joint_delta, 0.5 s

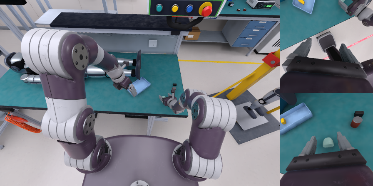R joints 7 43 79 46 151 44 7, 545 -169 50, 78 25 -58, 31 -95 0, 68. L joints -6 17 4 122 27 35 131, 403 96 312, 6 -27 -96, -54 -82 19, 94. Torso joints 832. Camera 13 4 876, 55 3 -83, 6 -100 0

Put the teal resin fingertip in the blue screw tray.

R498573470455501498501500 L500499500501500500500500
